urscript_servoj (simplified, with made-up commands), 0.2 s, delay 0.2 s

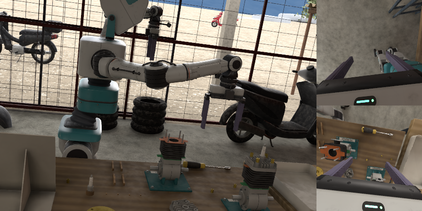R joints 95 57 -80 69 -93 105 101, 522 -452 254, 0 0 -100, 100 1 0, 128. L joints -8 127 40 111 -44 99 -139, 324 299 416, 0 0 -100, 0 -100 0, 128. Torso joints 393. Base. Camera 4 -1716 638, 19 95 -24, 98 -16 14
right: servoj([1.6622, 0.9950, -1.3961, 1.1973, -1.6152, 1.8250, 1.7643])
right: rq_move(0)
left: servoj([-0.1335, 2.2248, 0.6909, 1.9312, -0.7758, 1.7315, -2.4321])
left: rq_move(0)
set_torso([0.393])
set_base([0.000, 0.000, 0.0000])

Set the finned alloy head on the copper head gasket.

right: servoj([1.5997, 1.1455, -1.4001, 1.2739, -1.6182, 1.7653, 1.3315])
right: rq_move(8)
set_base([0.000, 0.000, -0.0001])
